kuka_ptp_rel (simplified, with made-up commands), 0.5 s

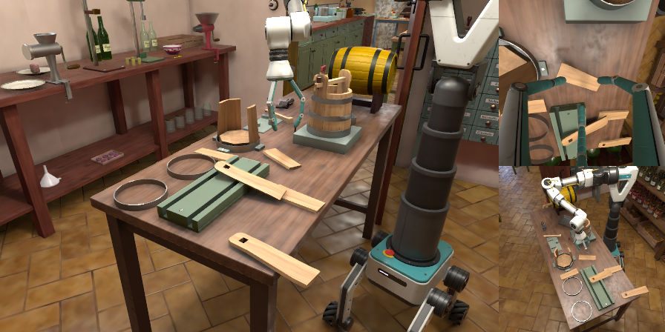R joints 81 88 -105 131 78 -61 -30, 389 -366 119, 8 19 -98, 27 94 21, 73, tips 0 -44 199, 37 21 199, -37 21 199. Torso joints 455. Base. Camera 1208 361 517, -61 -66 -45, -73 68 0

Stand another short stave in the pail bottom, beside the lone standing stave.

PTP_REL {A1 3.25, A2 -18.39, A3 -9.08, A4 -0.67, A5 -10.30, A6 -17.71, A7 19.79}
GRIP(73.9)
